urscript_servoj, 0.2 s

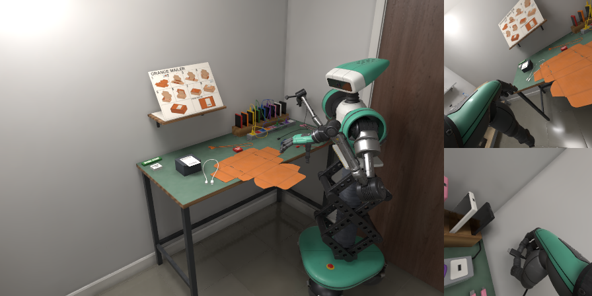R joints 5 27 63 110 -25 -84 20, 163 -766 1018, -22 -40 -89, -2 -91 41, 2, tips 18 35 106, 18 59 107, 6 45 63, -10 43 56, -22 42 51. L joints 7 48 45 132 85 -96 -6, 370 341 1129, 24 -13 -96, -84 46 -27, 96, tips 15 12 123, 21 -106 124, 4 -106 125, -13 -107 122, -28 -104 102. Torso joints 273. Base. Camera 599 1631 1763, 7 -91 -42, -100 -6 -4
servoj([0.0936, 0.4772, 1.1076, 1.9245, -0.4290, -1.4617, 0.3454]) # right
rq_move(251) # right
set_thumb([0.018, 0.035, 0.106]) # right
set_index([0.018, 0.059, 0.107]) # right
set_middle([0.006, 0.045, 0.063]) # right
set_ring([-0.010, 0.043, 0.056]) # right
set_little([-0.022, 0.042, 0.051]) # right
servoj([0.1268, 0.8324, 0.7782, 2.3065, 1.4841, -1.6822, -0.1108]) # left
rq_move(0) # left
set_thumb([0.015, 0.012, 0.123]) # left
set_index([0.021, -0.106, 0.124]) # left
set_middle([0.004, -0.106, 0.125]) # left
set_ring([-0.013, -0.107, 0.122]) # left
set_little([-0.028, -0.104, 0.102]) # left
set_torso([0.273])
set_base([0.000, 0.000, 0.0000])

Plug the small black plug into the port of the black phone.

servoj([0.0187, 0.5782, 1.0579, 1.9012, -0.3799, -1.4940, 0.1810]) # right
rq_move(255) # right
set_thumb([0.019, 0.041, 0.104]) # right
set_index([0.019, 0.054, 0.104]) # right
set_little([-0.021, 0.042, 0.051]) # right
servoj([0.1258, 0.8315, 0.7781, 2.3068, 1.4832, -1.6820, -0.1116]) # left
set_base([0.000, 0.000, -0.0001])
